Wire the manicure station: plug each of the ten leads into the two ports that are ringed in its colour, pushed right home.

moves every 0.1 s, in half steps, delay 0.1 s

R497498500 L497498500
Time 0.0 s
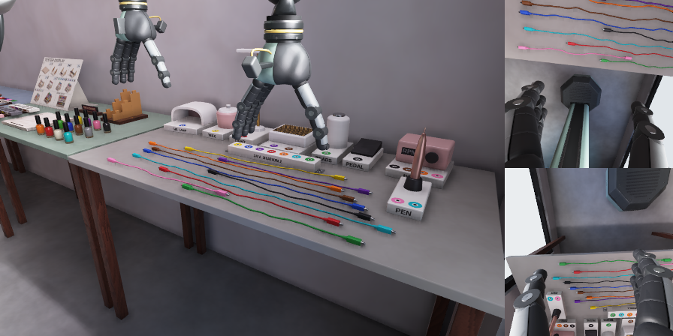C523 R512537380500600501416500554126t500425645i523574647m500574647r477574647e484446313 L435523449499600500584500446126t500576645i523426647m500426647r477426647e360437454

Li500498499r500498499
Li500490495r500490495
Li500486493r500486493
Li500480489r500480489
Li500485491r500485491
Li500487491r500487491
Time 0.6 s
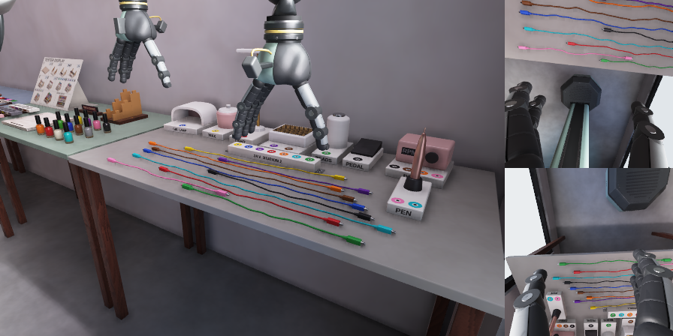C523 R512537380500600501416499554126t500425645i523574647m500574647r477574647e484446313 L435523449499600500584501446126t500576645i523409638m500426647r477409638e360437454

Li500491493r500491493
hold
Li500497497r500497497
Ri500503499r500503499
Ri500511495r500511495
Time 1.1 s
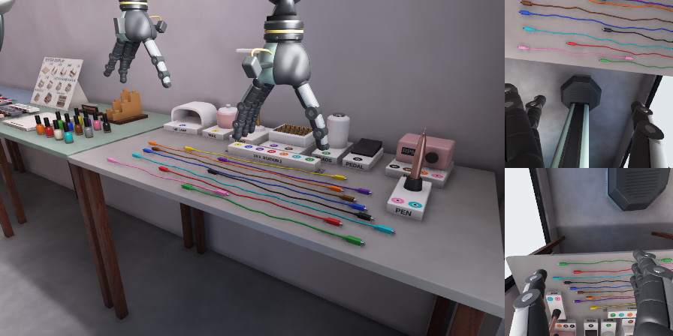C523 R512537380500600501416500554126t500425645i523574647m500574647r477574647e484446313 L435523449499600500584501446126t500576645i523399630m500426647r477399630e360437454

Ri500517491r500517491 Li500497497r500497497
Ri500521487r500521487 Lr500497497
Ri500517489r500517489 Lr500497497
Ri500511492r500511492
Ri500507494r500507494 Lr500497498
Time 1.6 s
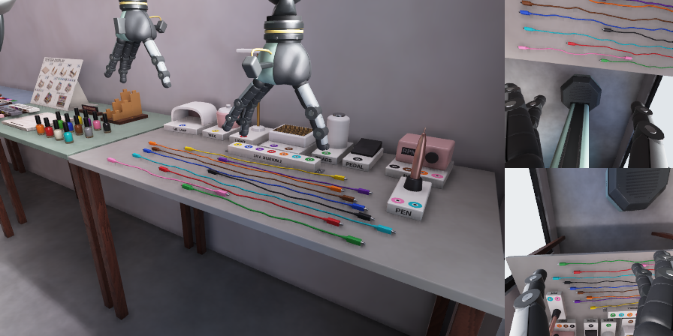C523 R512537380500600501416499554126t500424645i523598633m500574647r477598633e484446313 L435523449499600500584501446126t500576645i523400631m500426647r477401632e360437454

hold
Lr500497497
B503498500
B509492499
B518483498
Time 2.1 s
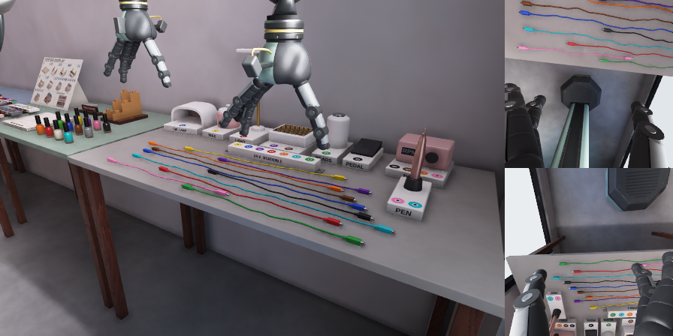C523 R513536380500600501416500554126t500424645i523602629m500574647r477602629e486446313 L436523450500600500584500446126t500576645i523400631m500426647r477398629e363437455

B528475498
B536468497
B541463496
B545460496
B547458496
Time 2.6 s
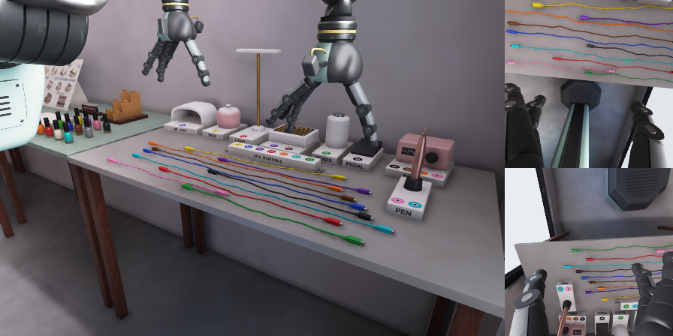C523 R537537385500600501416499555126t500424645i523602629m500574647r477602629e505446318 L460524455499600500584501445126t500576645i523399631m500426647r477398629e383437460

B548457496
L494498499 B546458496
B543461496
B539465497
B532472498
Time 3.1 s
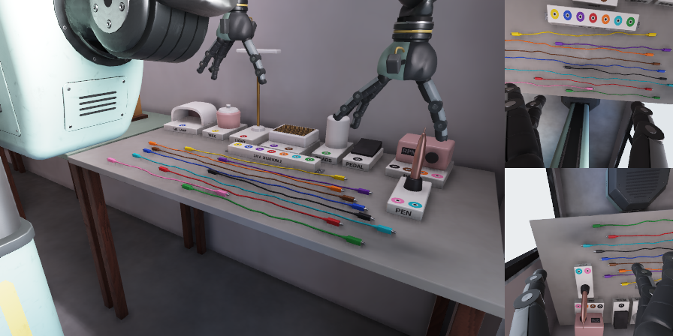C523 R572537392500600501417499556126t500424645i523602629m500574647r477602629e542446325 L497524463499600500583501444126t500576645i523399631m500426647r477398629e422437470

B522480498
B514487498
B505495499
hold
hold
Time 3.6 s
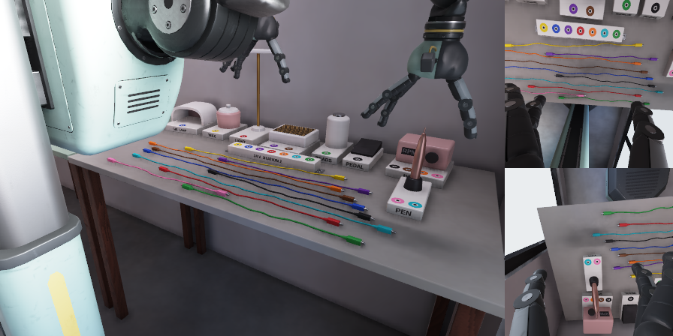C523 R580537393500600501417499556126t500424645i523602629m500574647r477602629e550446326 L505523465499600500582501443126t500576645i523399631m500426647r477398629e431437473

hold
hold
hold
hold
hold
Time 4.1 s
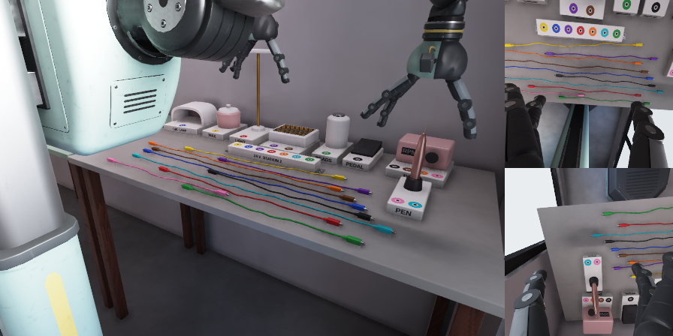C523 R580537393500600501417499556126t500424645i523602629m500574647r477602629e550446327 L506524465499600500582501443126t500576645i523399631m500426647r477398629e431437472

L494498499
hold
R499500498500498500500
R501500494502496499500
R501498492503494500500
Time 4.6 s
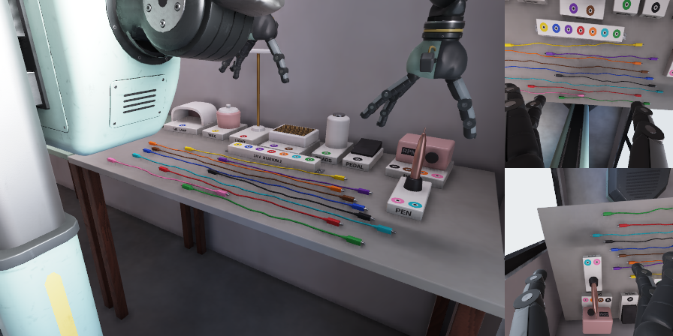C523 R581537393500600501417499555126t500424645i523602629m500574647r477602629e550446326 L505524465499600500582501443126t500576645i523399631m500426647r477398629e431437472

R500498490504490499500
R501500487504488499500
R500500486506484501500
R501502484507482500500e494510477
R501504484509478499500
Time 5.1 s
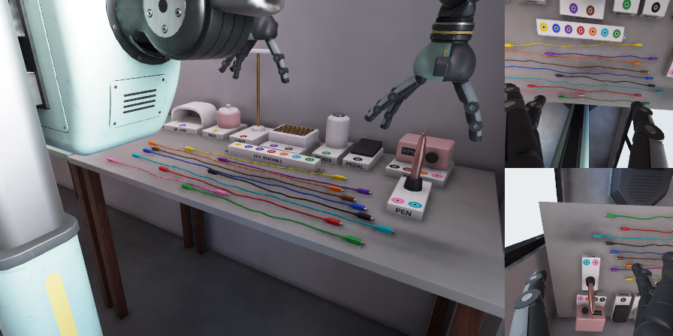C523 R581538390499600506411497545126t500424645i523602629m500574647r477602629e550449322 L505524465499600500582500443126t500576645i523399631m500426647r477398629e431437472

R500506486509476499500
R498510487509472499500
R496512488510470498500
R494514492513466498500e499536467
R490516497513464498500e501542467
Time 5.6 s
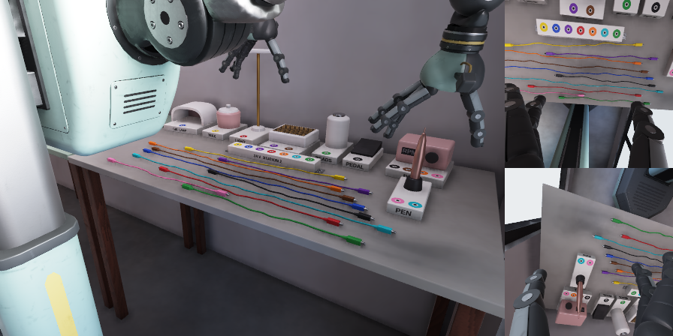C523 R582541387498599515402495521126t500424645i523602629m500574647r477602629e547454313 L505524465499600500582500443126t500576645i523399631m500426647r477398629e431437472

R488518501515462497500e502544472
R486520508517458496500e502544474
R483522514517454493500e503546480
R481522521517452493500e508550487
R478520528518450490500e510554490
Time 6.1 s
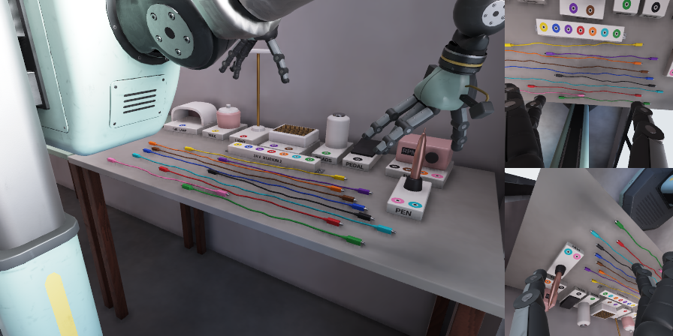C523 R578547390493596529403500477126t500424645i523602629m500574647r477602629e548468304 L505524465499600500582500443126t500576645i523399631m500426647r477398629e431437472

R474520533519446489500e510554490
R472518540520446486500e512550499
R471514545521444485500e513546505
R467512550520442483500e518550512
R465508551519444482500e519544516
